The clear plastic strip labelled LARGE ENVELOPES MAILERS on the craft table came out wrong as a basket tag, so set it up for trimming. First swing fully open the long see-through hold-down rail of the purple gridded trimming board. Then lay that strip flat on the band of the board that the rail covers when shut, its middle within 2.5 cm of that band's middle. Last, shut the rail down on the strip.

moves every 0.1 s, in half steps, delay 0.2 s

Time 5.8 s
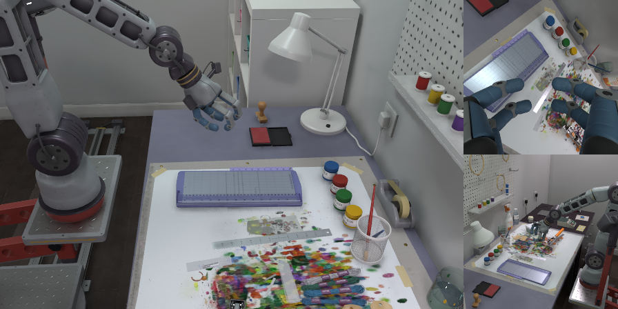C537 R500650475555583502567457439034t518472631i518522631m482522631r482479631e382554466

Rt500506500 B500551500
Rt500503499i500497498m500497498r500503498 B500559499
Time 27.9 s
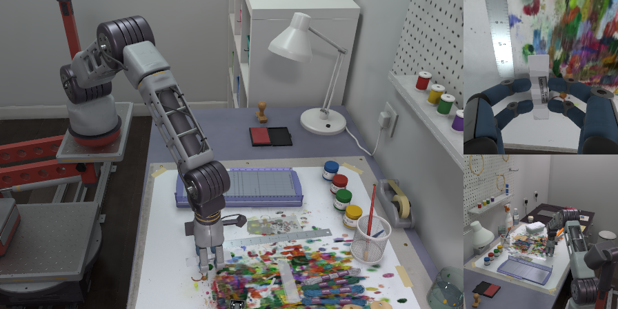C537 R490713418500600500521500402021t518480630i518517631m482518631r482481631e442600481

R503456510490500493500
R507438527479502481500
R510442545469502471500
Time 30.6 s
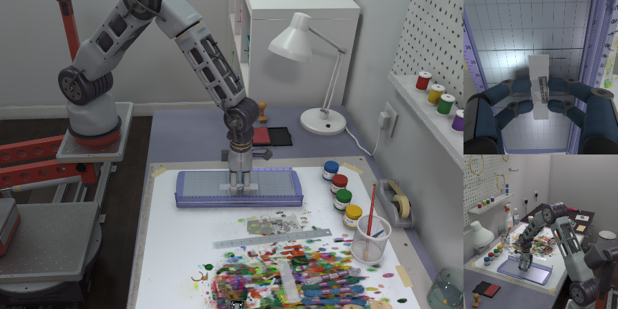C537 R509712485499600500503500400021t518480630i518517631m482518631r482481631e452582516

R500506500
R500508500
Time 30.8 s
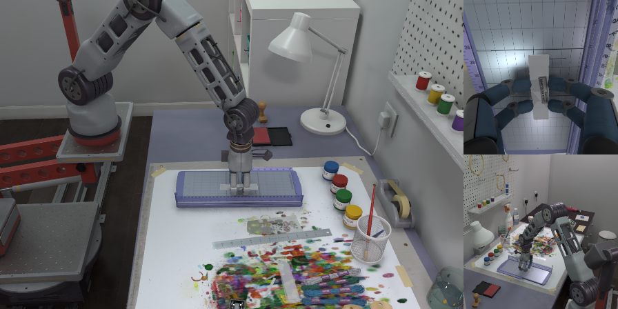C537 R509713485500600500503500400021t518480630i518517631m482518631r482481631e452582516

R500510500
R500510500
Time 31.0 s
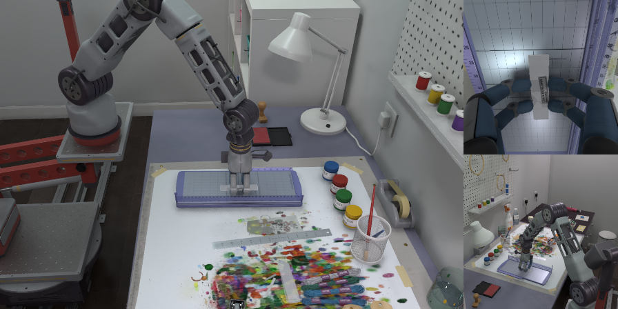C537 R509713485500600500503500400021t518480630i518517631m482518631r482481631e452583516

R500510500
R500512500
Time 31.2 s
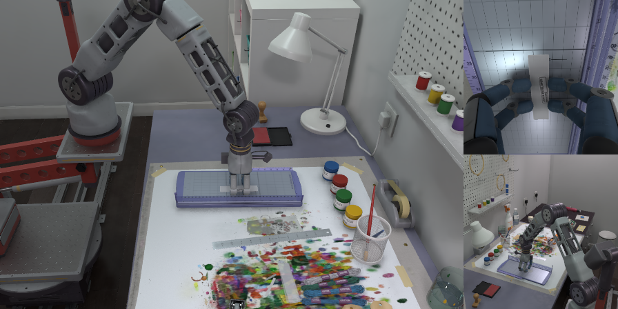C537 R509715485500600501503501400021t518480630i518517631m482518631r482481631e453583516

R500500500
Rt500501500
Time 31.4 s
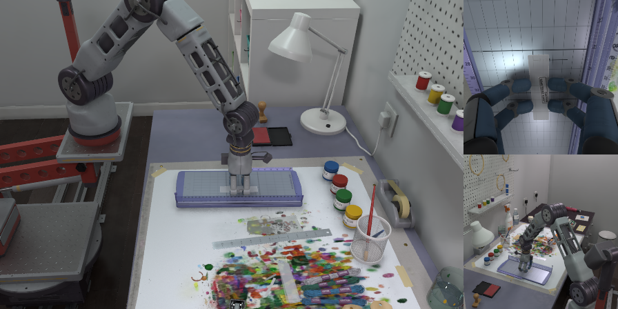C537 R509715485500600500503500400021t518480630i518517630m482518630r482481630e453583516

hold
Ri500498500
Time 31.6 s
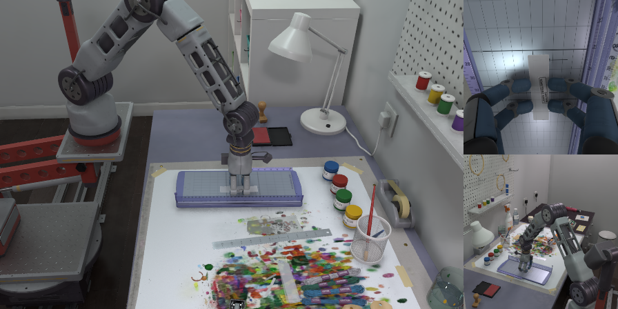C537 R509715485500600500503500400021t518480630i518517630m482518630r482481630e453583516

hold
hold
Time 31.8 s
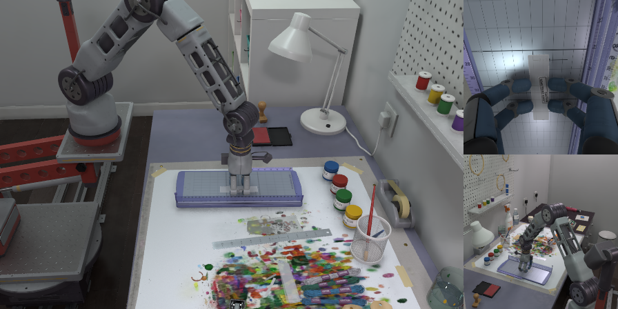C537 R509715485500600501503501400021t518480630i518517630m482518630r482481630e453583516

R500498500i500499500m500498500r500502499
Ri500499500m500499500r500501500
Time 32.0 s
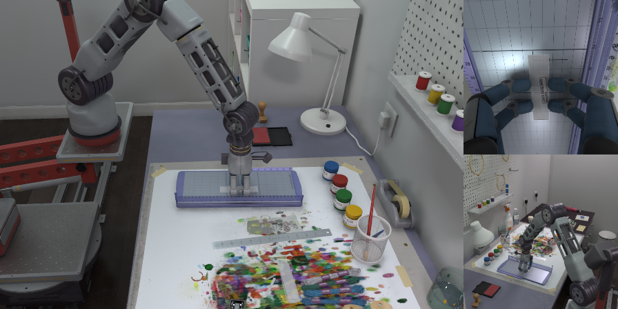C537 R509715485500600500503500400021t518480630i518517631m482518631r482481630e453583516

R501496504t500499500i500501500m500501500r500499500
R500492510
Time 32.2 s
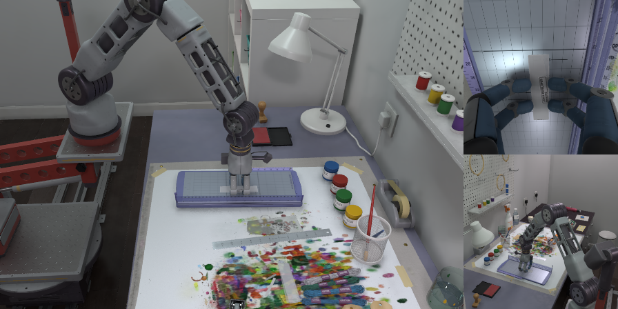C537 R509714485500600500503500400021t518480630i518518631m482518631r482481630e453583516

R500484520502500499500t500498500i500502500m500502500r500498500
R498480528504500499500t500496500i500505500m500505500r500496500
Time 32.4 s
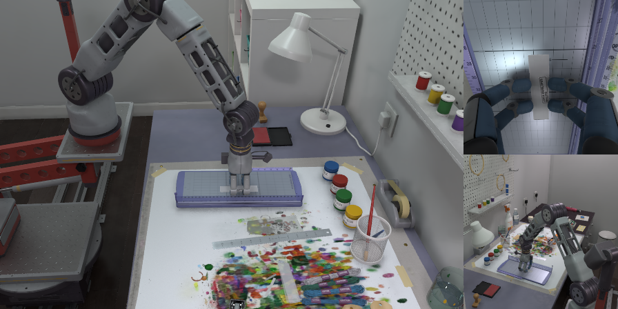C537 R509714485500600501503501400022t518480630i518518631m482518631r482481631e453583516

R498478541506500501500t500493501i500508500m500508500r500493500
R498478551506498501500t500491500i500511500m500511500r500490500
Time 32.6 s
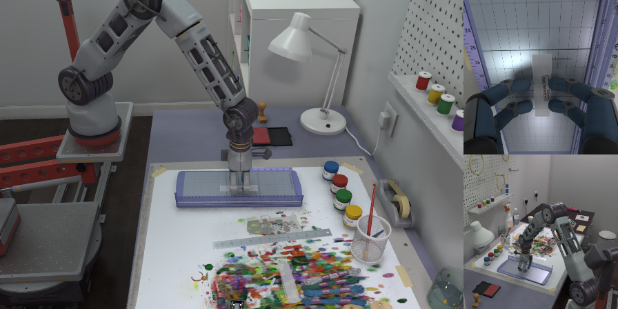C537 R509712488501600501503501400024t518479630i518519631m482519631r482479631e452582517

R499482553506498501500t500490503i500512502m500512502r500489503
R497490547506500501500t500489508i500512507m500512507r500488508
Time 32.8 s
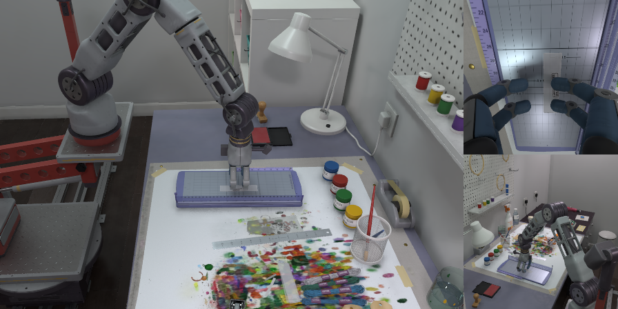C537 R509710492500600503503503400033t518474631i518523631m482524631r482476631e451580519

R499498536t500489512i500510510m500509510r500489512
R499500526503500500500t500491512i500512513m500512513r500492511
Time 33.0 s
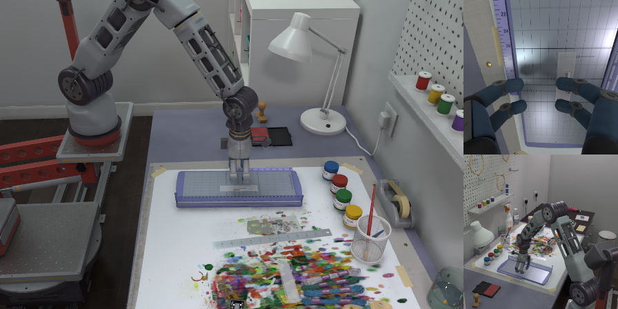C537 R509709497500600505503505400046t518468632i518531632m482531632r482469632e450578522

R499506513m500507509r500493508
R501508504502500499500m500505505
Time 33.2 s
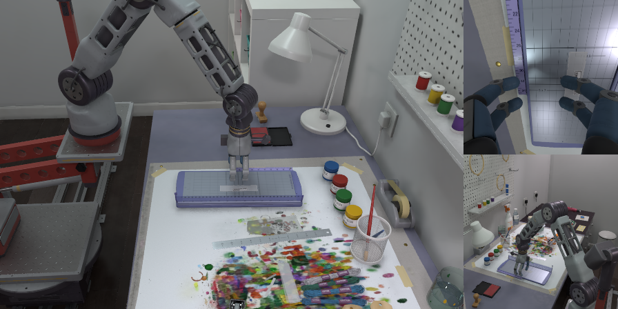C537 R509708501500600506503506400061t518461641i518538639m482538639r482461640e450578523

R500510500
R500508497
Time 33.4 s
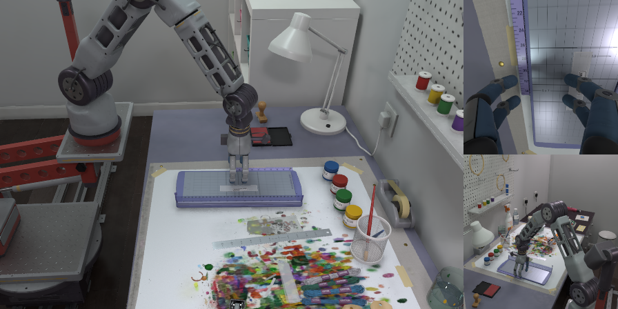C537 R509709502500600507503507400071t518457646i518545646m482544646r482456646e450578524

R501504492t500498500
R501504484
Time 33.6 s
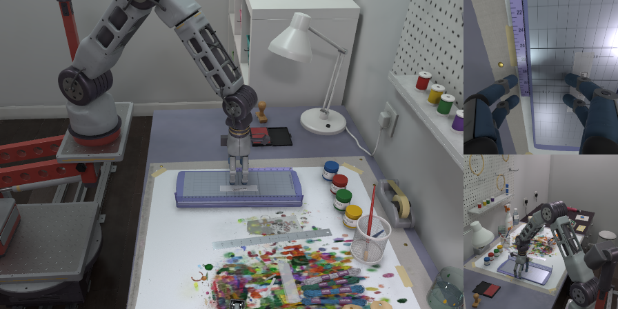C537 R509710502500600507503507400071t518457646i518545646m482544646r482455646e450578524

R501504474m500501501
R501504467
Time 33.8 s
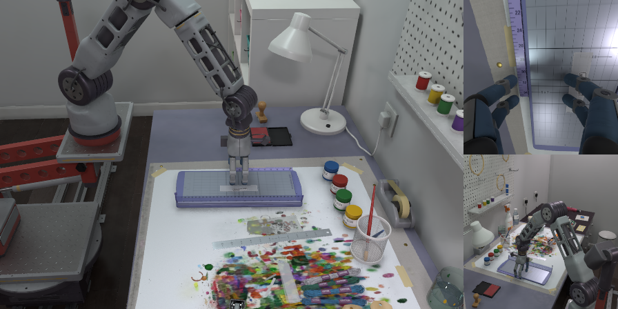C537 R509710501500600506503506400071t518456646i518543646m482544646r482455646e451578523

R500504466i500502501
R499504468
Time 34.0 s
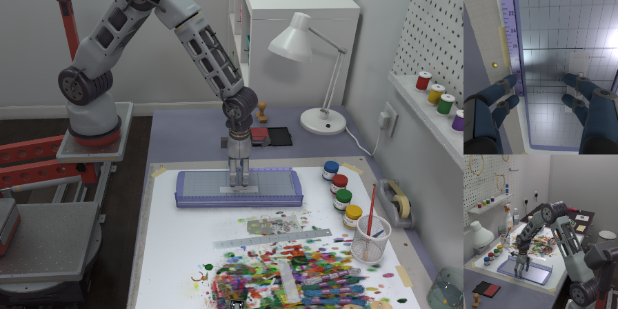C537 R509710498500600506503506400071t518456647i518543646m482543646r482455646e451579522

R501504474i500502501m500504501
R500504483
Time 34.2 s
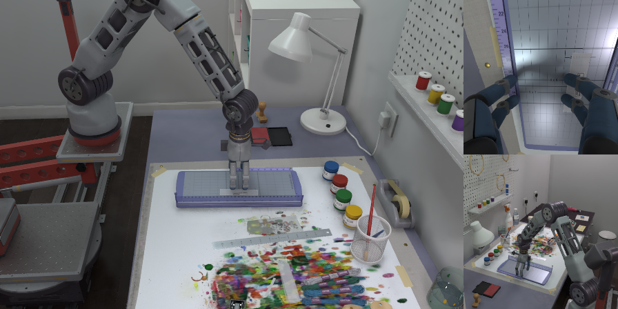C537 R509710495500600506503506400071t518456647i518543647m482542647r482455646e451579521

R500498493i500503500m500504500
R500488497500500497500m500504500
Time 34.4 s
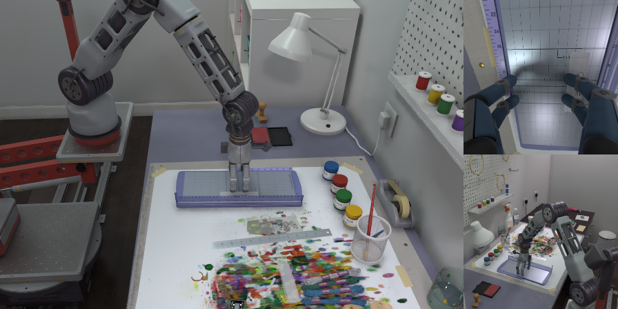C537 R509710493500600506503506400071t518456647i518543647m482543647r482455646e451580519

R504470495502500489500
R506454488501500477500i500500499m500499500
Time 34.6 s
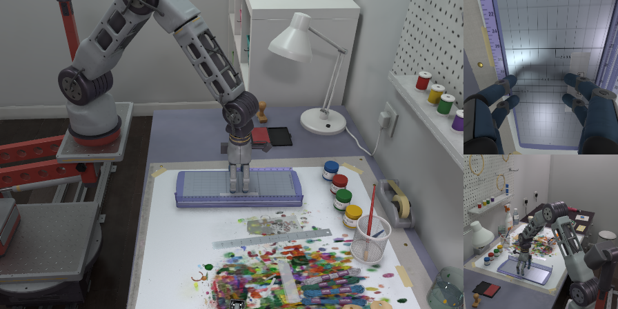C537 R509709492501600506503506400073t518456647i518545647m482545647r482455646e450579519

R509450481502500469500i500499500
R510454473502500466500
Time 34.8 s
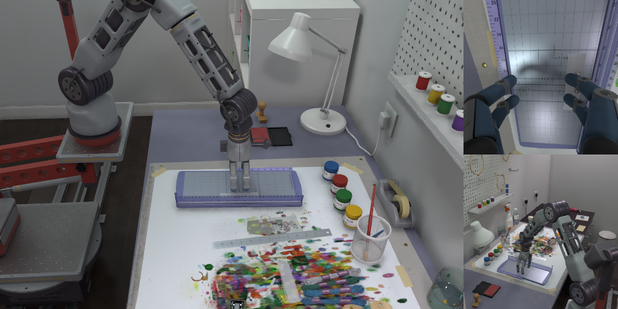C537 R510706492505600507504507400074t518456647i518546647m482546647r482455646e449578519

R509464461502500469500
R506472454502500472500
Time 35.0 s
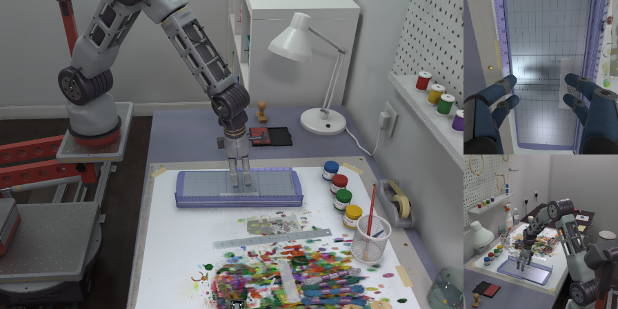C537 R511701490517598507504507400073t518456647i518545647m482545647r482455646e444574520

R504486448501500477500
R501500447500500483500
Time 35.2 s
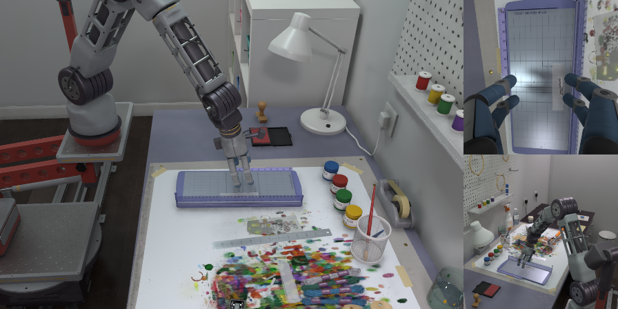C537 R512697484529595508505507400073t518456647i518545647m482545647r482455646e438572518

R501524460501500487500
R501538477500500490500
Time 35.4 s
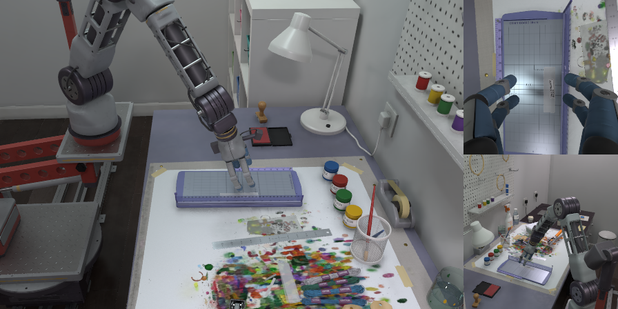C537 R513696480534594508505506400073t518456647i518545647m482545647r482455646e437572516

R500542493
R500532500
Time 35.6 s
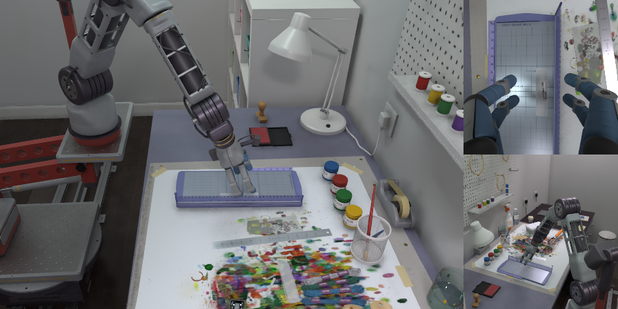C537 R513699476538592508506507400073t518456647i518545647m482545647r482455646e437573513

R500520503
hold
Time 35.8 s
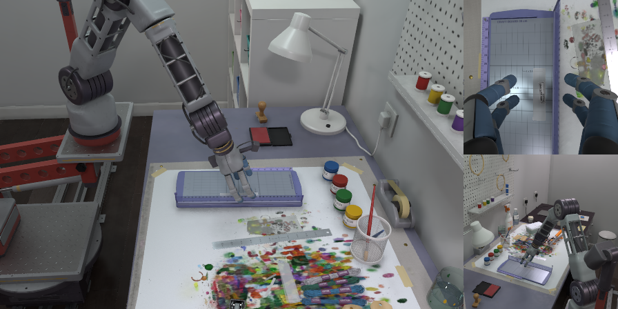C537 R513703476539592508506506400073t518456647i518545647m482545647r482455646e439575511

hold
hold
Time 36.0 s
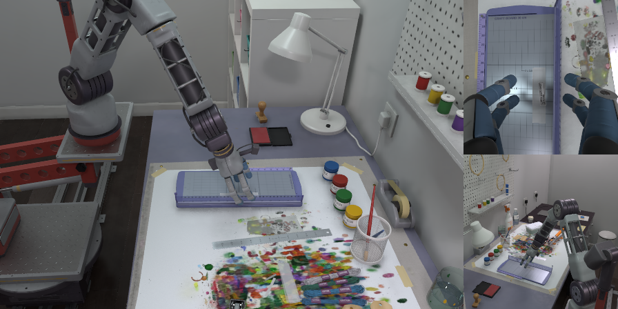C537 R513704476539592508506506400073t518456647i518545647m482545647r482455646e440576510

R502496506501500502500
R502494513
R503492520
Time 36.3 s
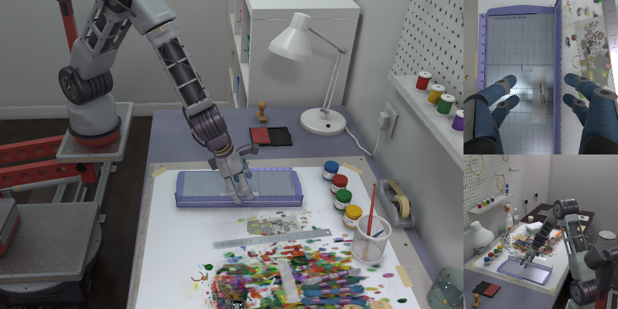C537 R513704476539592508506506400073t518456647i518545647m482545647r482455646e440576510

R499492526
R500496530
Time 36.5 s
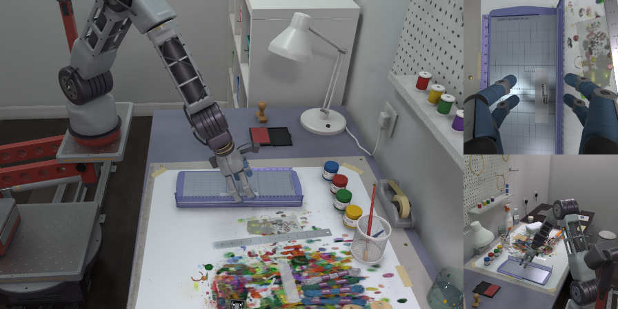C537 R513704478539592508506507400073t518456647i518545647m482545647r482455646e440576511

R500502530
R500508527
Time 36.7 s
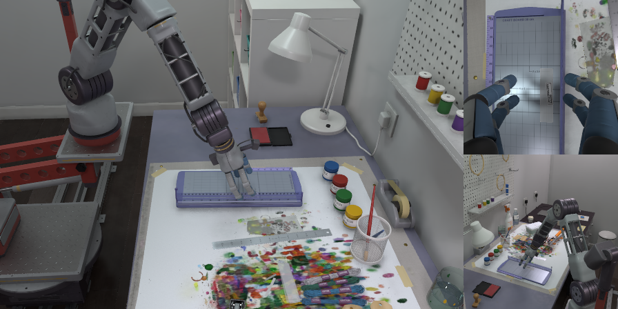C537 R513703481539592508506507400073t518456647i518545647m482545647r482455646e439575512

R499508523
R500510517m500498499
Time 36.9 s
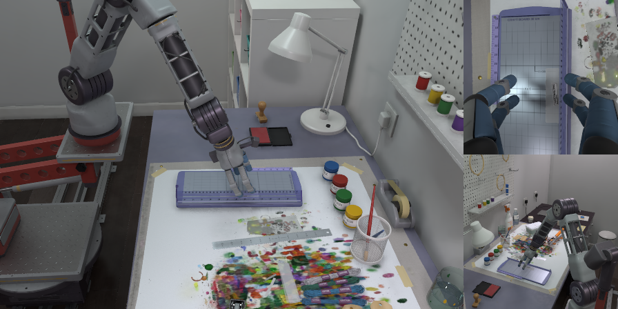C537 R513703484539592508506506400073t518456647i518545647m482545647r482455646e439574515

R499510513
R500510507
